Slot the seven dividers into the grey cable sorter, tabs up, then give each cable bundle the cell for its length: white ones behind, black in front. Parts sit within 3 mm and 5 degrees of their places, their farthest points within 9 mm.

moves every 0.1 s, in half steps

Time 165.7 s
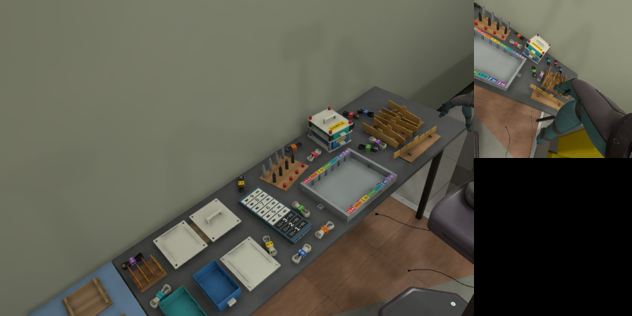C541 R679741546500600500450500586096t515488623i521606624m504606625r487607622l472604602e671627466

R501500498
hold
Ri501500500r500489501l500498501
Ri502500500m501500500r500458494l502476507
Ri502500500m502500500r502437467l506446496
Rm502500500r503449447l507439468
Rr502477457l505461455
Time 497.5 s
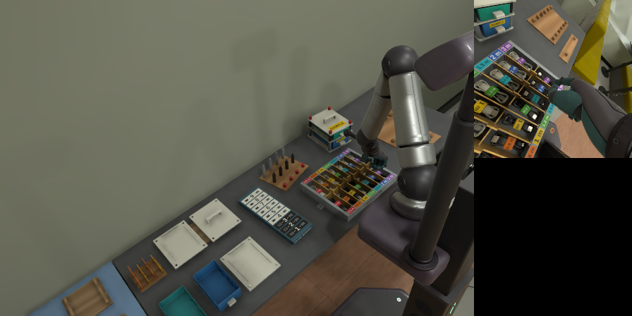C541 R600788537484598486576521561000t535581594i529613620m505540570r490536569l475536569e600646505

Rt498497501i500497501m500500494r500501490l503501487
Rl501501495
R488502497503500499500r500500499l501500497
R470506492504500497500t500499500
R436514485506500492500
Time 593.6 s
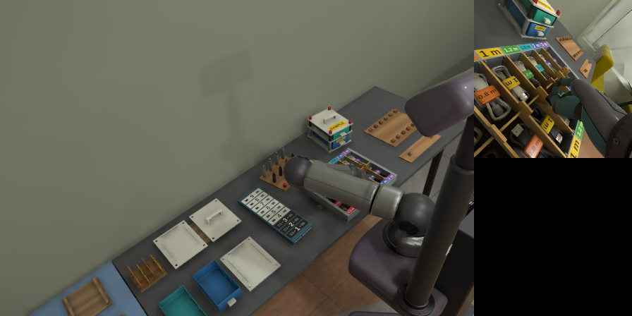C541 R587814539504600506554493584000t533578595i530610621m505540564r490538559l478537555e520711466

R508502497
R506500496
R506498496i498499500
R505496498
R505492498
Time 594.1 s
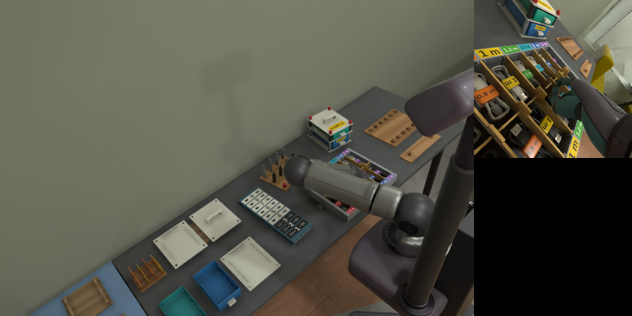C541 R588814539503600505554494584000t533578595i529610621m505540564r490538559l478537555e521710466

R504482497i498498501
R501470498i499499501
R501460498i500501500
R503458499i501501500e504456500
R503468499
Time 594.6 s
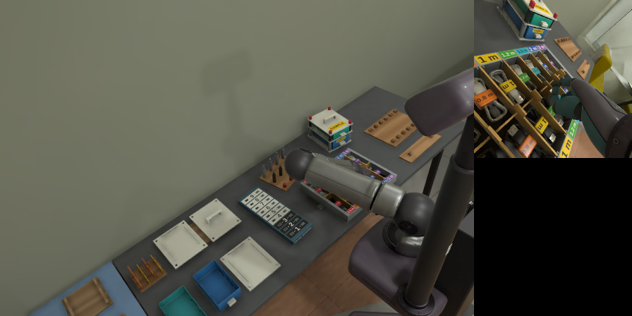C541 R588808538503600504555495584000t533578595i528609621m505540564r490538559l478537555e522703467

hold
hold
hold
hold
R500484496500504500500
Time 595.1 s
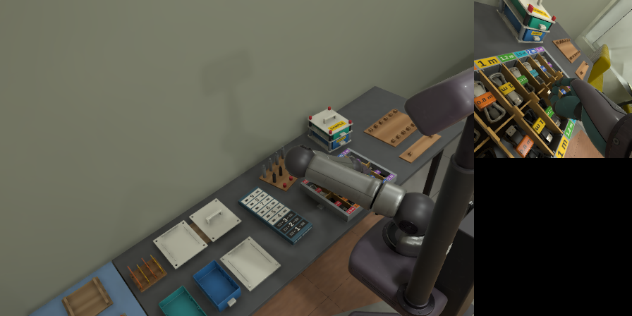C541 R588806538503600504555495584000t533578595i529610622m505540564r490538559l478537555e522701467

R500474491500510500500
R500474478500522500500
R497484465500532500500
R494492457500542500500
R494496453500546500500
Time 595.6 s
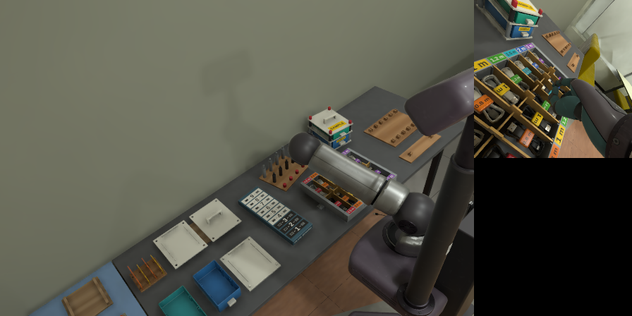C541 R587803533504600504569495572000t533578595i529610622m505540564r490538559l478537555e525689468

R492498452500548500500
R493498450500548500500
R491498449499548502500e541448516
R493502450499546502500e537458516
R494516457499542502500
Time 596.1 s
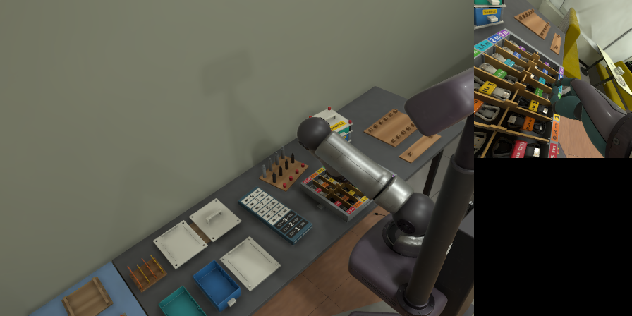C541 R585803524504600503588495547000t533578595i529610622m505540564r490538559l478537555e532678470

R497532465498534499500
R497544479
R500550487
R504546493500504500500
R503540495
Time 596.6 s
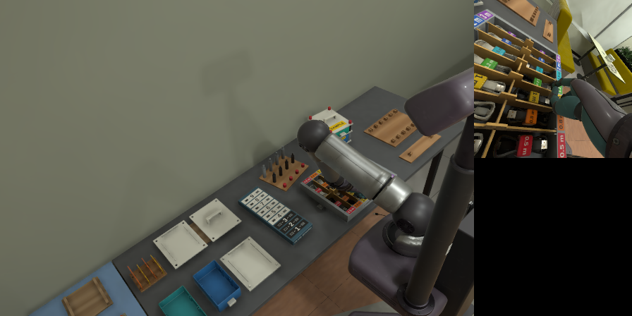C541 R585811520505600502593495536000t533578595i529610622m505540564r490538559l478537555e533683473

R504530495
R504522497
R502514501
hold
R503506504
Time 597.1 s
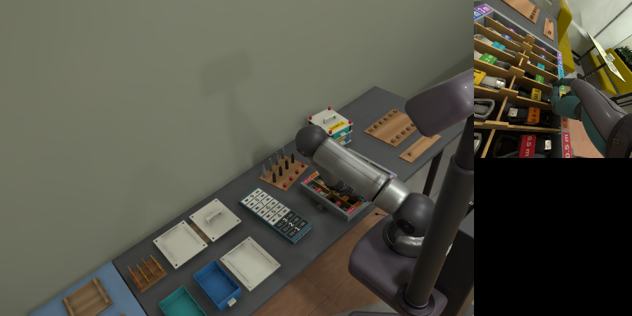C541 R585814520506600503593493535000t533578595i528611621m505540564r490538559l478537555e531687473

hold
R505506504i501498501
R505504504
hold
R503502504i502498501
R503500504
R501498503i503498500
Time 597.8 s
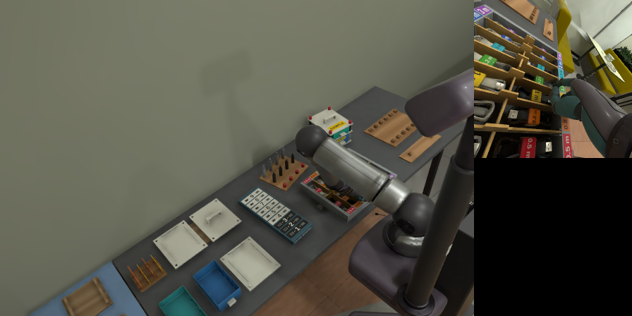C541 R586814520506600503593493535000t533578595i528610622m505540564r490538559l478537555e531687474

R502496501
R502492501
R503480499
R503470499i501499501
R503460499i499501500
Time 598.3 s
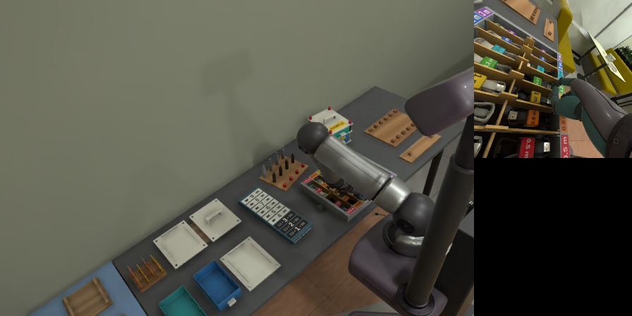C541 R586812521505600502593495536000t533578595i531609621m505540564r490538559l478537555e532684474

R500456500
R503466499
hold
Ri499500500
hold
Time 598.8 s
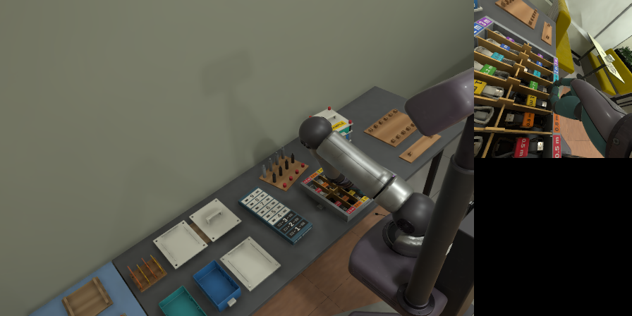C541 R586806521505600502593495536000t533578595i529610621m505540564r490538559l478537555e534679472

hold
R500486500500496500500
R498474504500490500500e508476493
R493474510500478500500e498480486
R489484517500468500500e485496481
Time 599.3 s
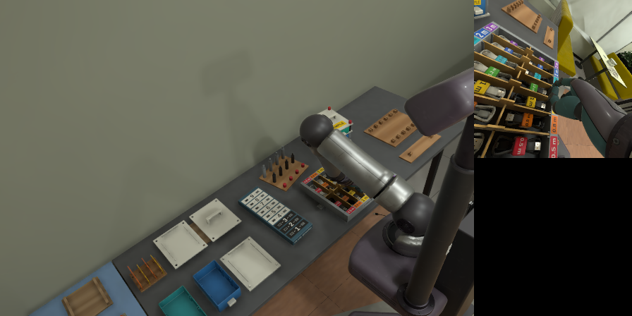C541 R585803522505600502591495542000t533578595i528610621m505540564r490538559l478537555e534676471

R484494523500458500500e467514473
R483498525500454500500e456530467
R483498525500452500500
R483498525500452500500
R483500525500452500500
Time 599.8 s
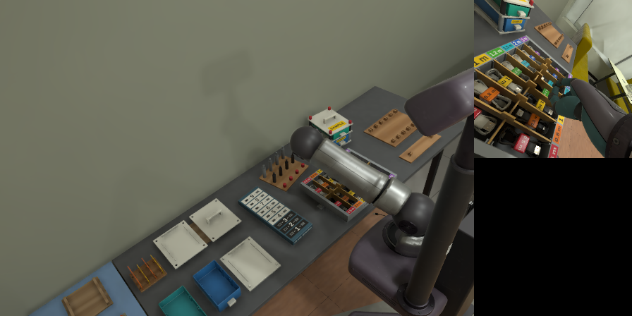C541 R581803527504600503574495568000t533578595i528610621m505540564r490538559l478537555e527682465

R483502525500452500500
R485514522500458500500
R489528519500466500500
R492542512
R497550505
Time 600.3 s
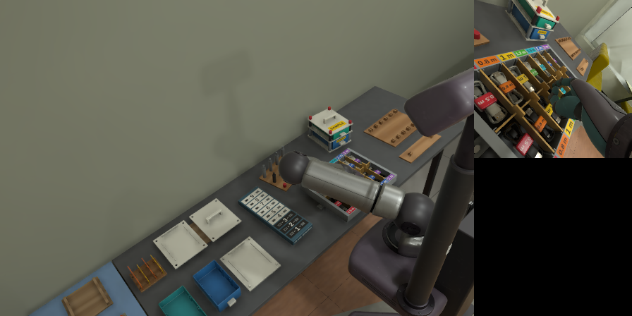C541 R579807531504600504555495583000t533578595i528610621m505540564r490538559l478537555e517699458

R501544503
R502536501
R503526499
R501520498
R503512499
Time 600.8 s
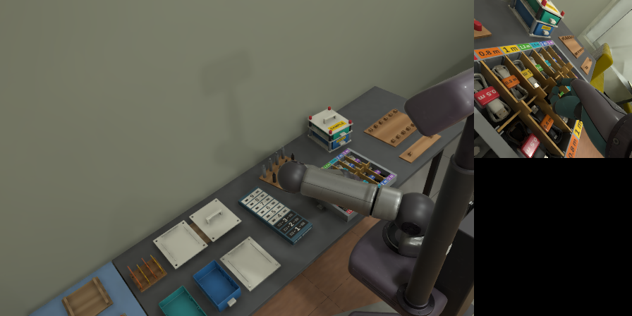C541 R579813531503600504555495583000t533578595i529610621m505540564r490538559l478537555e515707457

R504506497
R506504496
R508504497499500502500
hold
R508502497i500498501
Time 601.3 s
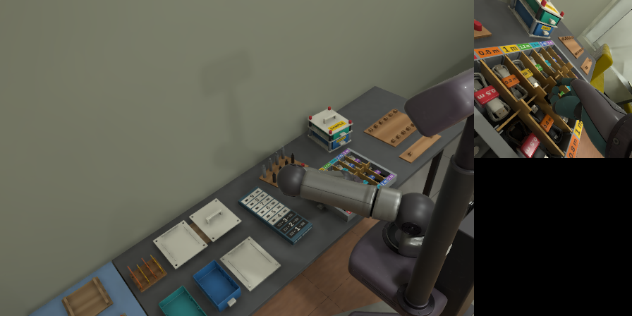C541 R579814531503600505555494584000t533578595i529611621m505540564r490538559l478537555e515710456

hold
R506500496
R505498498
R505496498i498498501
R505494498e501490503
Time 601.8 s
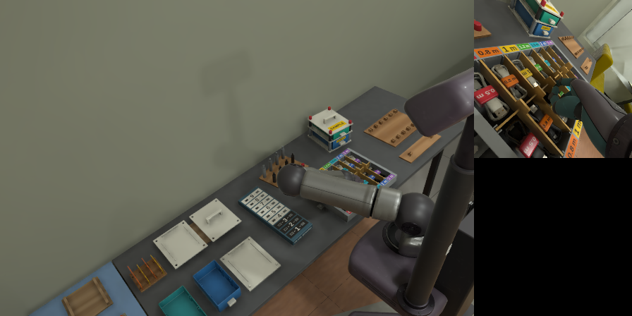C541 R579813531503600505554494584000t533578595i530610621m505540564r490538559l478537555e515709456

R505490498
R503484499
R503476499
R503466499i500501500
R504460500
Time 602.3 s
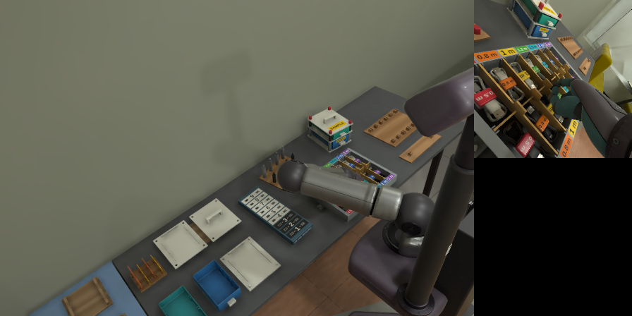C541 R580809531503600504555495584000t533578595i528610622m505540564r490538559l478537555e515706456

R502468501
hold
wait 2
R503498499
hold
hold
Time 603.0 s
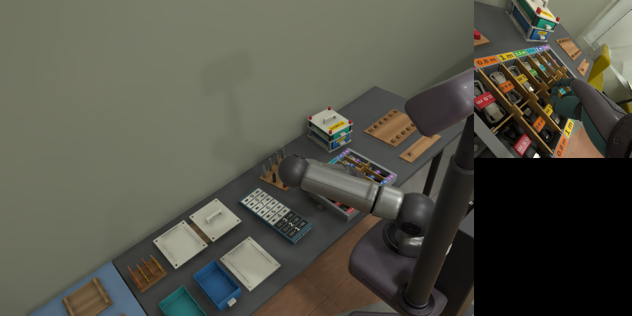C541 R580806531503600504555495584000t533578595i528610622m505540564r490538559l478537555e516701457

hold
R502480501
R503462508499502502500
R507450528496510507500
R510452552495518511500
R522454573494524517500
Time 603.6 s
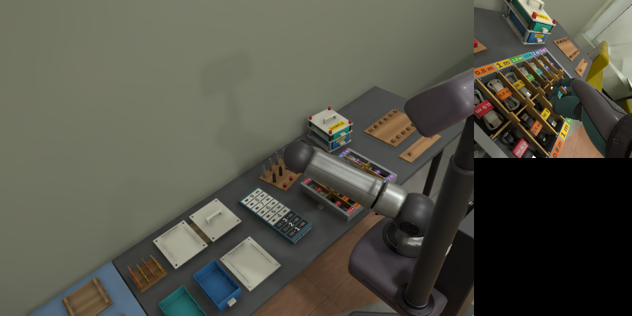C541 R580801534501600502558498581000t533578595i528610622m505540564r490538559l478537555e523687464

R544454579496530522500
R570452572496532527500
R602452543497530530500
R624456511497524530500
R631460482497518525500
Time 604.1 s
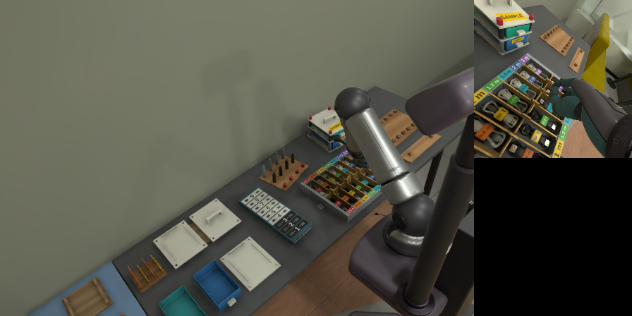C541 R593793545484599500572512568000t533578595i528610622m505540564r490538559l478537555e565662483

R621468466498514521500
R595476464499510515500
R566484470499506511500
R537490483
hold
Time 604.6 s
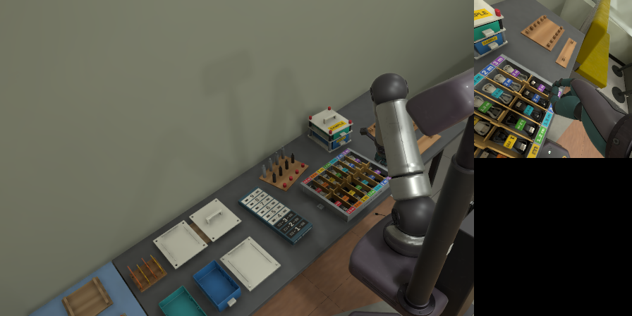C541 R610788540474596500575520563000t533578595i528610622m505540564r490538559l478537555e587655483

R507498495
hold
hold
hold
R499506502500498496500
R496514509502494492500
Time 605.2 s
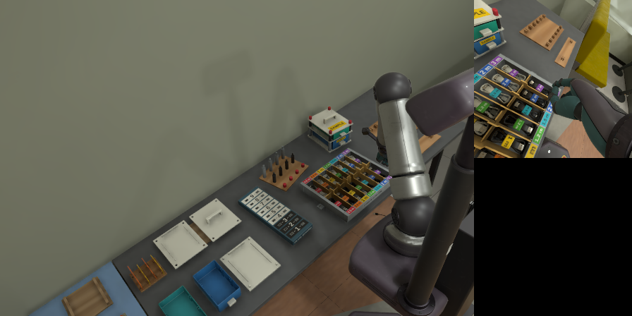C541 R611788539474596500575520563000t533578595i528610622m505540564r490538559l478537555e588655483

R492528521503488484500
R488538530505482476500
R486544538508478470500
R484546541509474467500
R483546543512474466500e319656492
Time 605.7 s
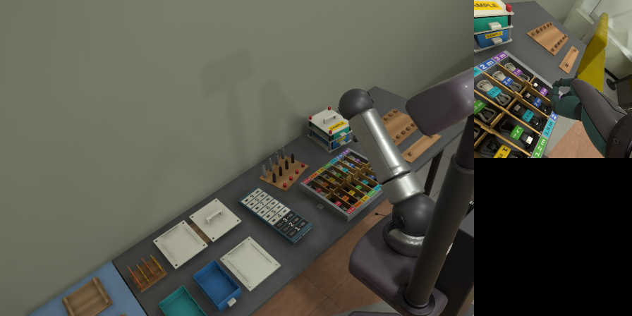C541 R610796545488599501570508571000t533578595i528610622m505540564r490538559l478537555e562671487

R483548543512474466500e337666478
R484554537510478474500e374662476
R490560526509484482500e414646480
R495560515
R499556506
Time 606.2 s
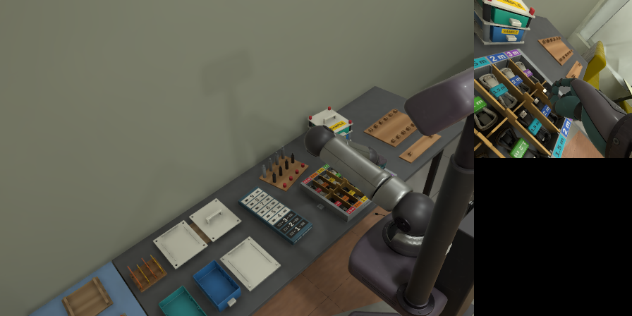C541 R608807552504600506559493580000t533578595i528610622m505540564r490538559l478537555e539700485

R504544502
R504536502501500498500
R504526500
R503518499
R501510498
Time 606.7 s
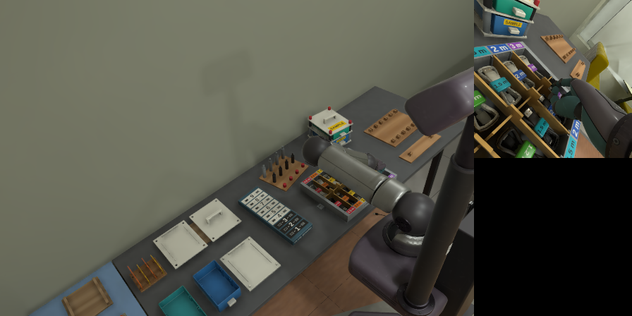C541 R608814552505600507559491580000t533578595i528610622m505540564r490538559l478537555e538708484

R500508496i501500499
R498506495
R496506494
R496504494i501498501
R496502494
